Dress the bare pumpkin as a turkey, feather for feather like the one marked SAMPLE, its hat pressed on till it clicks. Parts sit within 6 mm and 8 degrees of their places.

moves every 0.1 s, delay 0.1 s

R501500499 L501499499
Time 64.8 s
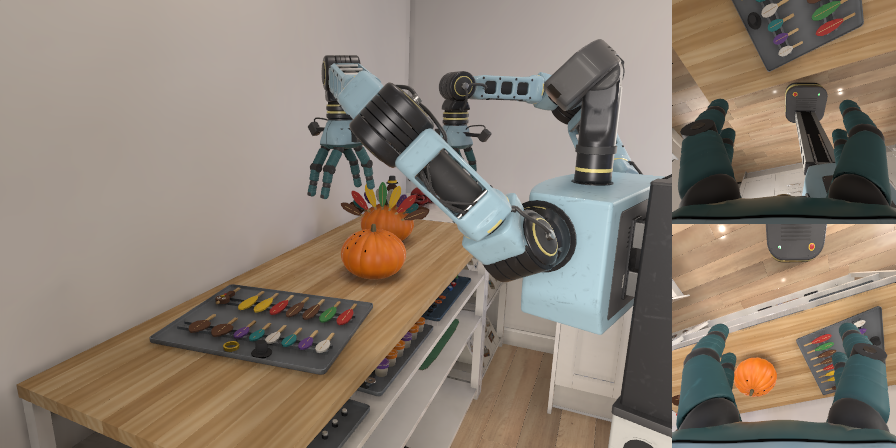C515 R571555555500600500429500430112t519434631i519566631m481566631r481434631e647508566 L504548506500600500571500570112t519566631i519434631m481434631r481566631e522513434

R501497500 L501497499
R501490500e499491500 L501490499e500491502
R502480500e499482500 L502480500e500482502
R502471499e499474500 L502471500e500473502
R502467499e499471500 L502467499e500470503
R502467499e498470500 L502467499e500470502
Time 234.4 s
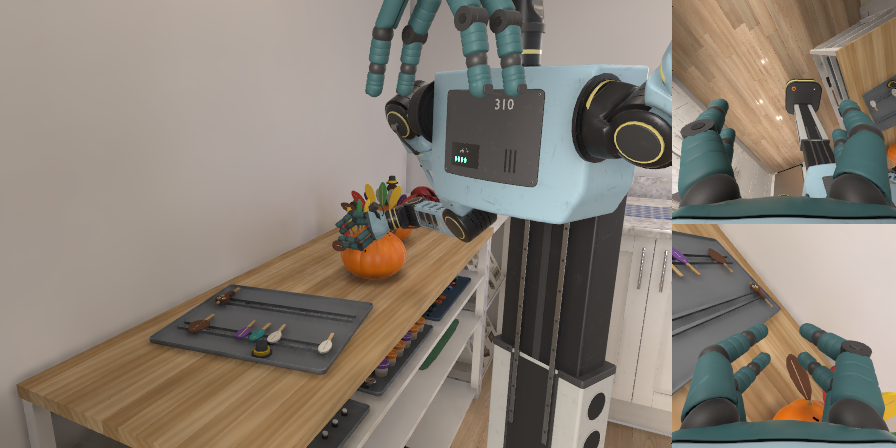C515 R504602603407536504480441578032t519476631i519524631m481524631r481476631e576569529 L523500363500600500447500585112t519566631i519434631m481434631r481566631e597465364

R437511441497469458500e484485555
R435514442501472457500e467488559
R433517443504476459500e450491560
R432518443507480461500e435493556
R433520443510484464500
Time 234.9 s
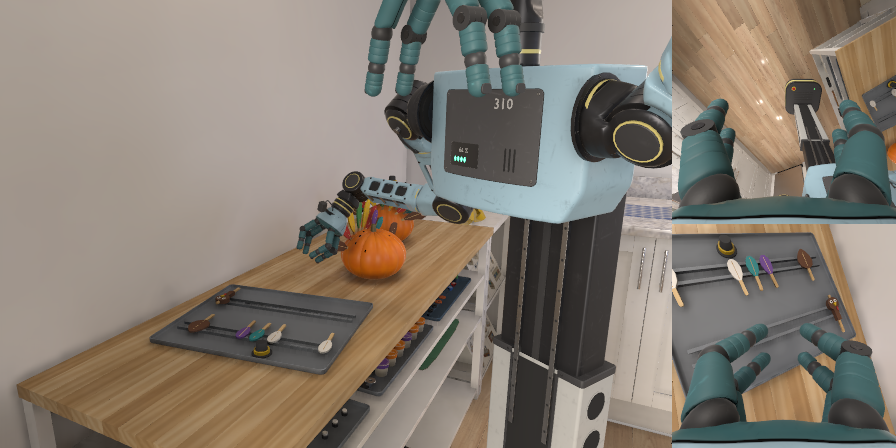C515 R480607579446578469426473561032t519476631i519524631m481524631r481476631e570563548 L523500363500600500447500585112t519566631i519434631m481434631r481566631e597465364

R435521442512486469500
R437523441515489474500
R442524441517491479500
R447524440519492485500
R456524444519493490500
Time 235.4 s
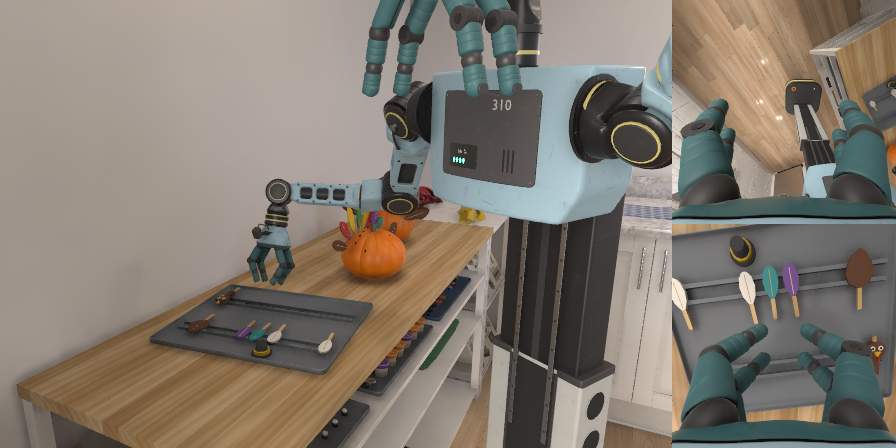C515 R455618555489597476410501543032t519476631i519524631m481524631r481476631e537562561 L522500363500600500447500585112t519566631i519434631m481434631r481566631e597465364

R465524449517494495500
R475523458514495498500
R484522469509496500500
R491519479505497501500
hold
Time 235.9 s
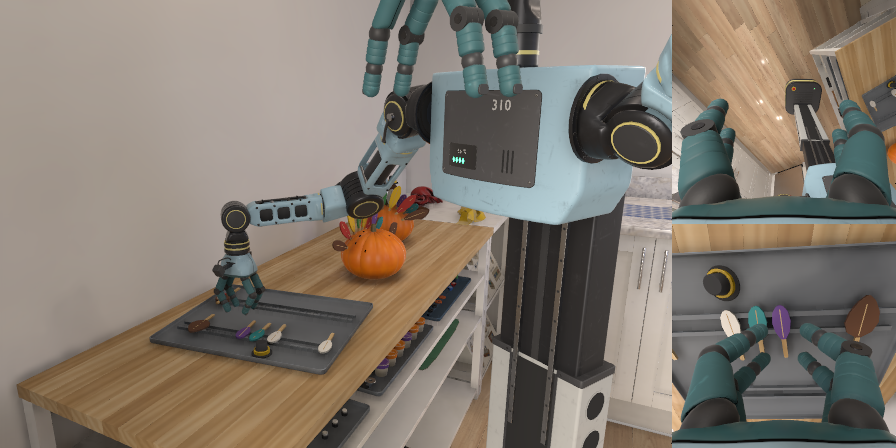C515 R442628538501600499407501537032t519476631i519524631m481524631r481476631e516562553 L522500363500600500447500585112t519566631i519434631m481434631r481566631e597465364

R499506494
hold
hold
hold
hold
hold
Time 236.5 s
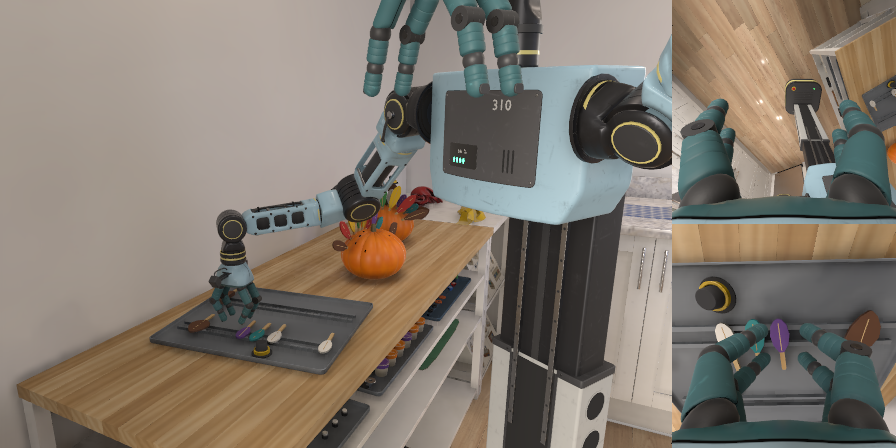C515 R440631535500600500406500535032t519476631i519524631m481524631r481476631e514563551 L523500363500600500447500585112t519566631i519434631m481434631r481566631e597465364

hold
hold
hold
R502499500
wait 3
R502501502500498500500t500504500i500496500m500495500r500504500
R504504504500496499500
R506508506500495499500i500496500m500495500r500504500
R507510506500495500500t500504500i500496500m500495500r500504500
R507511506500495500500i500496500m500495500r500504500
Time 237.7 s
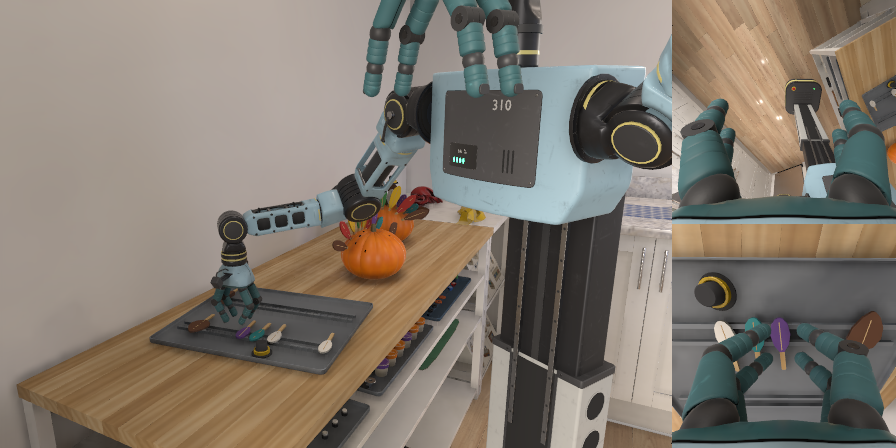C515 R441632535500600500405500532025t519480631i519521631m481520631r481480631e515563551 L523500363500600500447500585112t519566631i519434631m481434631r481566631e597465364

R507512505500496500500t500504500i500496500m500495500r500504500
R506511504500497500500t500504500i500496500m500495500r500504500
R504511502500498500500i500496500m500495500r500504500
R503510501t500504500i500496500m500495500r500504500
R502509501t500504500i500496500m500495500r500504500
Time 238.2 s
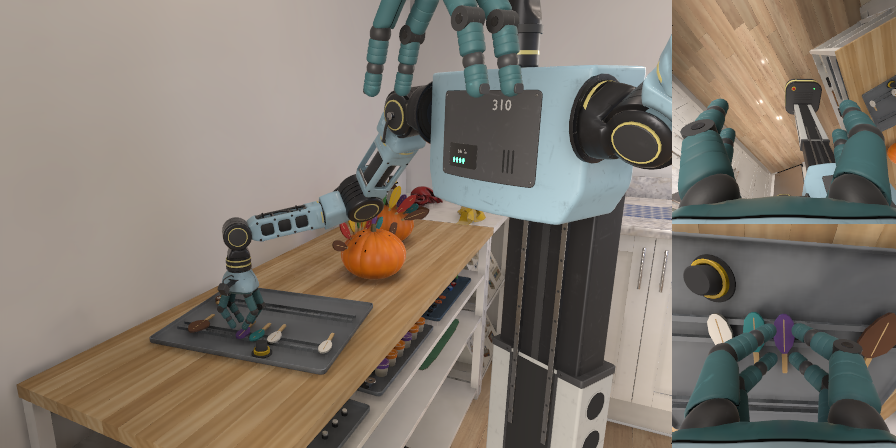C515 R443637537501600500404500527014t519485631i519515631m481513631r481485631e516564552 L523500363500600500447500585112t519566631i519434631m481434631r481566631e597465364

R501507500i500496500m500495500r500504500
R501505500t500504500i500496500m500495500r500504500
Rt500504500i500496500m500496500r500504500
Ri500496500m500497500r500504500
R501500500t500504500i500496500r500504500
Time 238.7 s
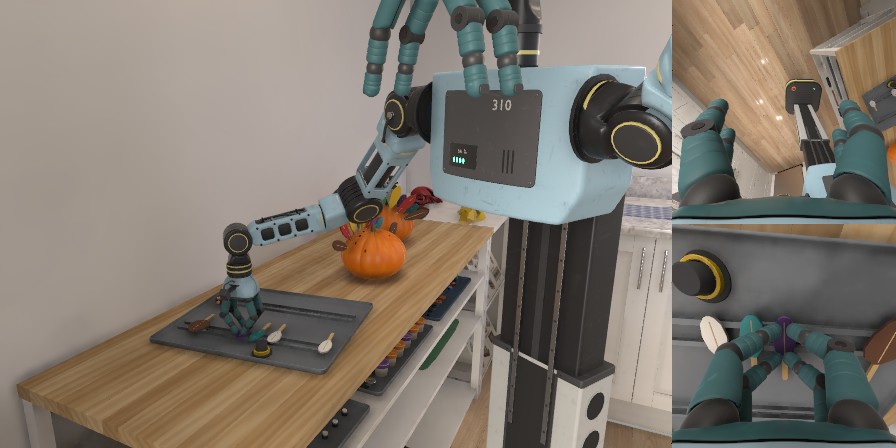C515 R443640537501600500404501527002t519491631i519510631m481506631r481491631e516564551 L523500363500600500447500585112t519566631i519434631m481434631r481566631e597465364

Rt500504500i500501500r500499500
Rt500504498i500493497m500491496r500508496
Rt500510495i500482491m500480490r500519491
Rt500516490i500472483m500472482r500529483
Rt500511494i500480489m500479488r500521489
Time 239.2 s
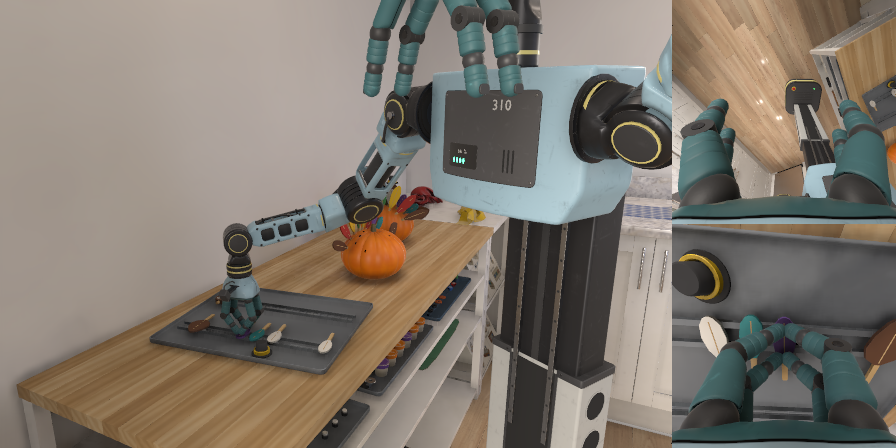C515 R443640537501600500404500527000t519495630i519506630m481504631r481493631e516564550 L523500363500600500447500585112t519566631i519434631m481434631r481566631e597465364

Rt500504498i500491496m500489494r500511495
R501500500t500499500i500498499m500497498r500503498
hold
R498501499500504500500i500498499r500503498
R495501499500508500500m500496498
R495501499
Rm500497498
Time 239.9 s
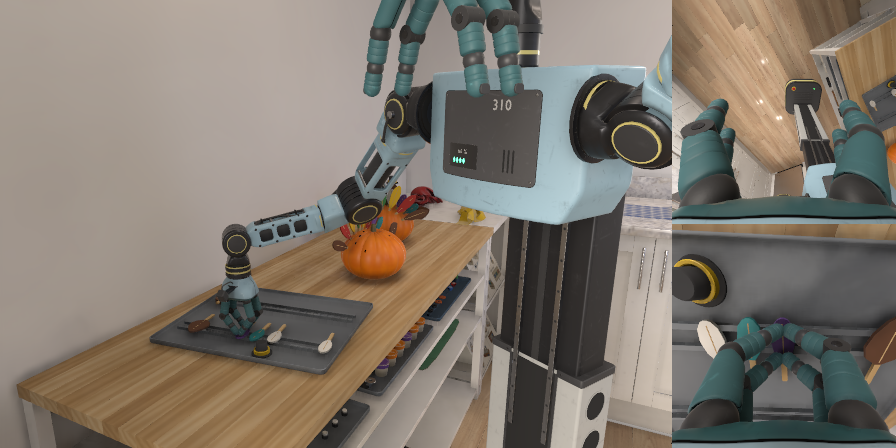C515 R442640537501600500405501531000t519493630i519506630m481504631r481492631e515565550 L523500363500600500447500585112t519566631i519434631m481434631r481566631e597465364

hold
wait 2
R501497500t500509496i500486493m500485492r500515492
R501494500t500513493i500481489m500480488r500521488
R501488500t500507496i500488493m500487493r500514493
R501482501t500498500i500500499m500501499r500501499
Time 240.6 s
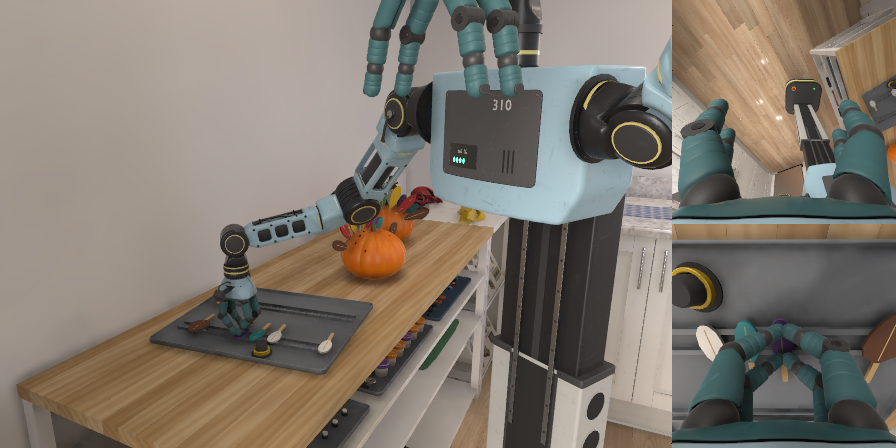C515 R441640537501600500406501533000t519494630i519505630m481504630r481493630e514565549 L523500363500600500447500585112t519566631i519434631m481434631r481566631e597465364

R501480500t500482501i500518501m500519501r500483501
R501480500t500482501i500519501m500520501r500482501
R501486500t500486501i500516501
Rt500495501m500508501r500493501
R501496500m500503500
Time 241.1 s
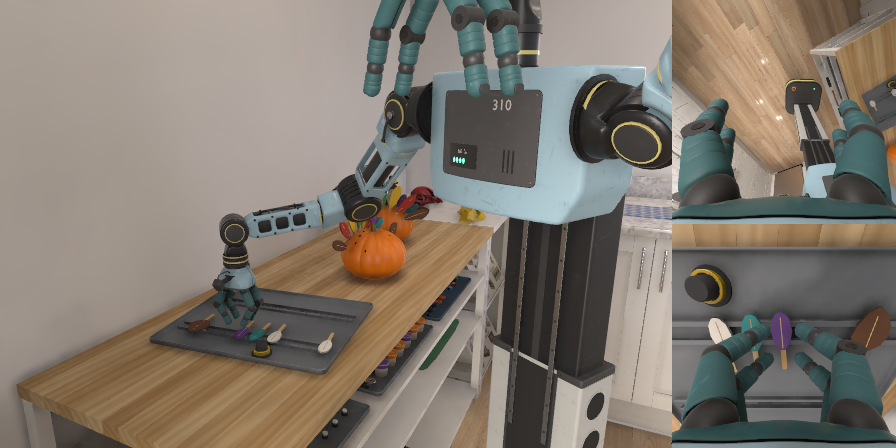C515 R441634537500600500406500533028t519477631i519521631m481521631r481478631e515563551 L523500363500600500447500585112t519566631i519434631m481434631r481566631e597465364

hold
hold
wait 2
R502502498
R502505495500498500500
R501509493
